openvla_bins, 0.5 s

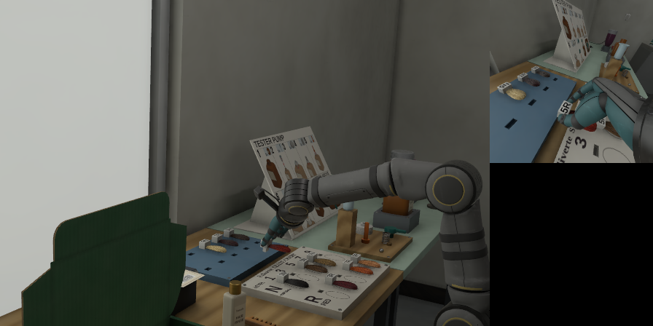R 56 182 1477, -53 73 43, 49 -15 86, 12, tips 13 21 104, 13 55 105, 6 37 53. Base. Camera 521, 5 -98 -19

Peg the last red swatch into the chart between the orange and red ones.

219 138 103 128 128 128 0 128 128 128 128 128 128 128 128 128 128 128 128
